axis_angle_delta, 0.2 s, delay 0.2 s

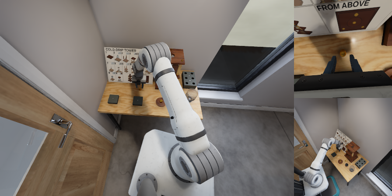R 547 393 51, -1 0 -100, 19 -98 0, 39. Camera -11 169 844, 50 14 -86, 27 -96 0

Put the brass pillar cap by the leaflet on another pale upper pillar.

position: 0.3 0.1 -2.1; rotation: 0.29 -0.96 0.01 0.5
